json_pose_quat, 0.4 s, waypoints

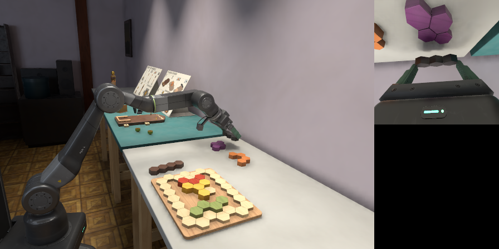R 826 168 888, 67 24 -70, -33 94 0, 100. Camera 470 -857 1245, 14 95 -29, 99 -14 3
{"arm": {"position": [0.826, 0.168, 0.888], "rotation": [0.380, -0.154, 0.910, 0.065], "gripper": 0.100}}

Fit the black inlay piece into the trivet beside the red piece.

{"arm": {"position": [0.725, 0.036, 0.890], "rotation": [0.377, -0.150, 0.912, 0.061], "gripper": 0.090}}
